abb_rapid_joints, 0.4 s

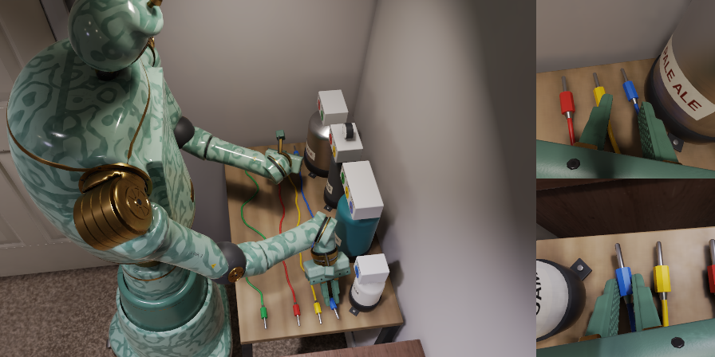R joints 32 -2 -33 50 15 -105 -34, 481 -212 790, 11 -55 -83, -99 -17 -1, 15. L joints 12 0 -24 76 -18 -101 -55, 444 272 826, 34 72 -61, 90 -43 0, 29. Torso joints 440. Base. Camera 231 -726 1998, 9 61 -79, 99 -13 1
T_ROB_R: MoveAbsJ [32.1,-1.9,-33.2,49.8,15.2,-105.4,-34.3], vmax, fine, tool0;
T_ROB_R: g_MoveTo 15.1;
T_ROB_L: MoveAbsJ [11.6,0.5,-24.1,75.7,-17.6,-101.5,-54.6], vmax, fine, tool0;
T_ROB_L: g_MoveTo 29.2;
Set_torso [440.1];
Set_base [0.0,0.0,0.0];

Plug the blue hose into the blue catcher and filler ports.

T_ROB_R: MoveAbsJ [19.1,-0.5,-24.2,82.9,20.3,-128.0,-37.7], vmax, fine, tool0;
T_ROB_R: g_MoveTo 0.0;
T_ROB_L: MoveAbsJ [11.1,-1.3,-21.5,80.1,-10.5,-102.2,-61.0], vmax, fine, tool0;
